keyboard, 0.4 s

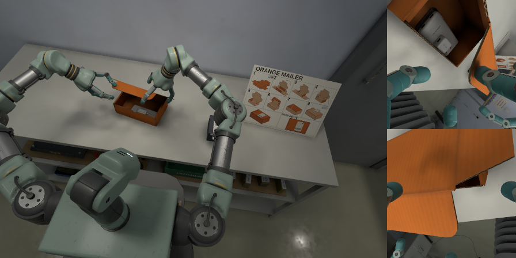R -107 746 659, -41 91 4, 36 20 -91, 124, tips 0 -70 147, 61 35 147, -61 35 147. L -300 758 665, 72 70 6, 33 -41 85, 58, tips 0 38 147, 32 -18 147, -30 -19 147. Base. Camera 1754, 8 84 54, 100 -9 0

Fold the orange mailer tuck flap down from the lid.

R> d2 f6 s2 e2 l2 x11 thumb 0 2 1 index -5 -3 1 middle 5 -3 1 L> a6 f1 w3 k3 q4 j9 z15 thumb 0 7 0 index 4 -3 0 middle -5 -2 0
